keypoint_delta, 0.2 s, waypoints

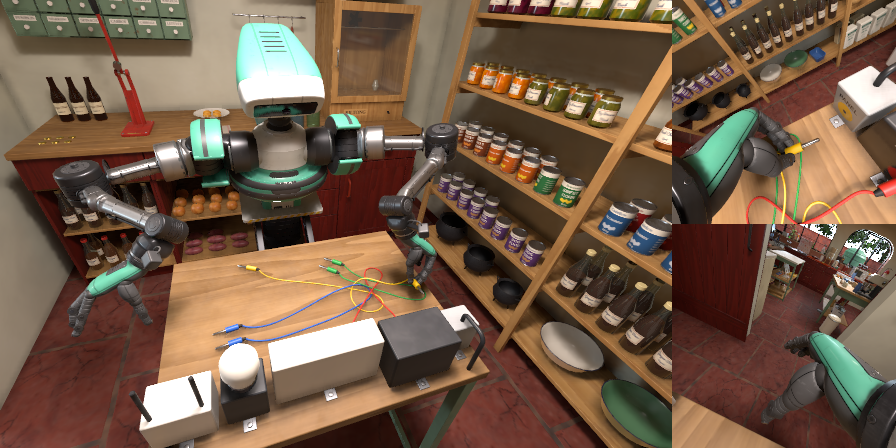R -422 553 393, -4 94 -34, -92 -17 -35, 96, tips 15 -12 123, 21 106 124, 4 106 125, -13 107 122, -28 104 102. L 246 592 594, -11 95 -30, -94 -20 -29, 7, tips 15 -34 125, 24 -56 126, 7 -55 125, -11 -43 56, -22 -42 51. Base. Camera 658, 3 58 81, 100 -5 0

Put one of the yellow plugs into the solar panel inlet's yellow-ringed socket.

R500501500t500500500 L542511473478500521463501522t501484495i498508497m499508496r500500500l501501501 B500500500
